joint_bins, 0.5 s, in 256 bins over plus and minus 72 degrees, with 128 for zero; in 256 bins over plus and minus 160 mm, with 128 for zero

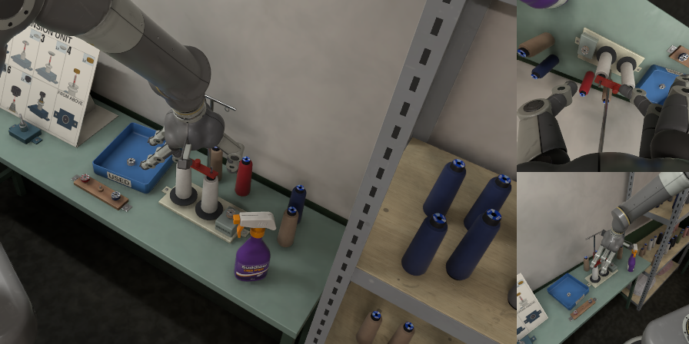R joints 12 20 25 120 -22 29 -117, 580 107 878, 28 9 -95, -66 75 -12, 75, tips 0 -58 176, 30 121 160, 0 40 178, -30 122 160. Torso joints 666. Camera 129 -537 1642, 49 52 -70, 79 -60 10

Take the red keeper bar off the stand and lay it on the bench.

104 119 109 137 123 114 184 87 128 137 128 128 127 129 128 126 128 128 128 128 128
